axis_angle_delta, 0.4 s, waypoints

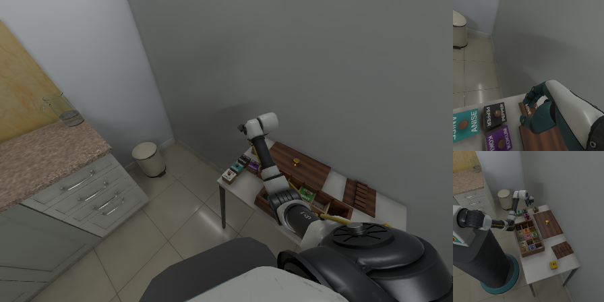R 553 -362 127, -9 1 -100, 96 -25 -9, 22, tips 15 28 124, 24 65 125, 7 66 125, -10 40 66, -21 39 60. Base. Camera 67 -32 699, 63 -23 -74, -35 -94 0

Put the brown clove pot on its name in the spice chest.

position: 2.8 -4.9 -1.3; rotation: 0.02 0.04 1.00 27.5; gripper: 2.3; thumb: 0.0 0.0 0.0; index: 0.0 0.0 0.0; middle: 0.0 0.0 0.0; ring: 0.0 0.0 0.0; little: 0.0 0.0 0.0
base: 0.0 0.0 0.0
